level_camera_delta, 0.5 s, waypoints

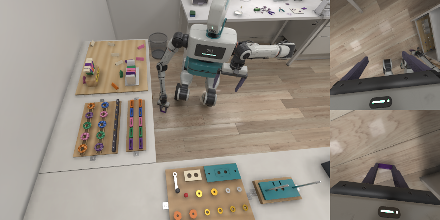R 13 1494 998, 0 100 0, -93 0 37, 49. L 394 728 671, 0 100 0, -98 0 21, 128. Base. Camera 1532, 2 83 56, 100 -2 0

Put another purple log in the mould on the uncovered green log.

R500376500500500500494 L500376500 B500500500
